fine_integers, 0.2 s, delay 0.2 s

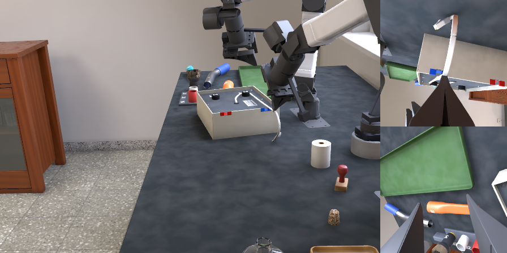R 194 -471 173, -26 -47 -84, 22 82 -53, 60. L 222 -121 99, 10 -70 -71, 99 13 1, 0. Camera 537 1012 478, -7 -94 -34, -99 9 -5
19389,-47092,17326,-4318,-28058,7824,5961,22233,-12115,9918,16295,18462,-6591,0

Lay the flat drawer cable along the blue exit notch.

19374,-47082,17300,-4317,-28056,7823,5961,22289,-11942,8386,16183,18132,-6795,0
